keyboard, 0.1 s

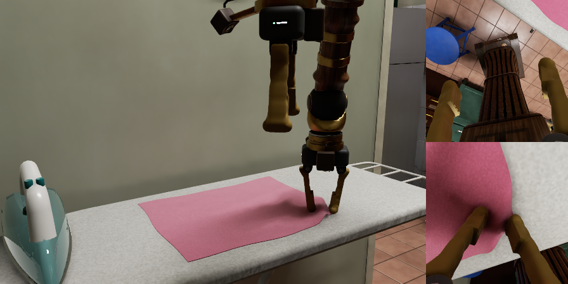R 215 313 751, 0 100 0, 98 0 -22, 25. L 85 79 481, 0 100 0, 28 0 96, 100. Camera 1209, -1 23 97, 100 2 0

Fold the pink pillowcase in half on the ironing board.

R> x1
